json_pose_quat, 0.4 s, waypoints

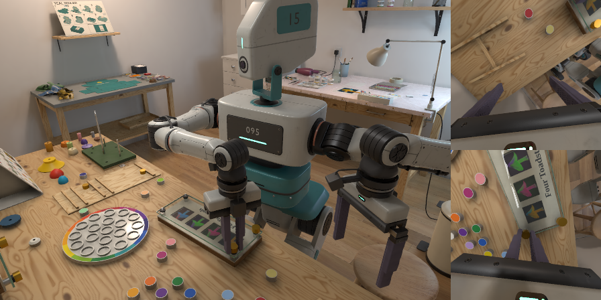R 417 115 56, 0 0 -100, -85 53 0, 21. L 346 394 125, -1 -1 -100, -58 -82 2, 128. Base. Camera 907 479 617, -71 -55 -43, -60 80 -3
{"right": {"position": [0.417, 0.115, 0.056], "rotation": [0.002, -0.486, 0.874, 0.001], "gripper": 0.021}, "left": {"position": [0.346, 0.394, 0.125], "rotation": [0.007, 0.953, -0.302, -0.002], "gripper": 0.128}, "base": [0.000, 0.000, 0.000]}

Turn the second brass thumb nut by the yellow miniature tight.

{"right": {"position": [0.416, 0.115, 0.056], "rotation": [0.002, -0.068, 0.998, 0.000], "gripper": 0.013}, "left": {"position": [0.346, 0.394, 0.126]}}
